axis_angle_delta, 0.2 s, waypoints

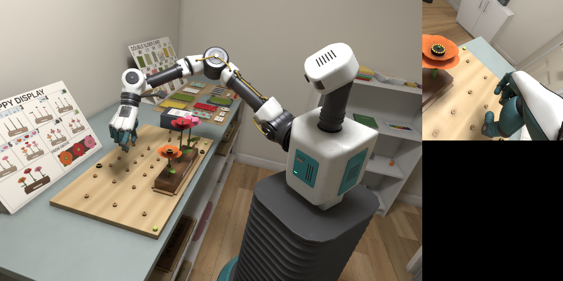R 547 -380 144, 0 4 -100, 62 78 3, 22, tips 17 22 107, 16 74 108, 6 44 74, -10 40 66, -21 39 59. Base. Camera 767 368 618, -52 -70 -49, -84 54 11

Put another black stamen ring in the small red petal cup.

position: 3.4 -4.1 -3.1; rotation: -0.11 -0.04 -0.99 8.6; gripper: 1.8; thumb: 0.0 0.1 -0.1; index: 0.1 -0.5 -0.1; middle: 0.0 -0.1 0.0; ring: 0.1 0.0 0.0; little: 0.0 0.0 0.1
base: 0.0 0.0 0.0
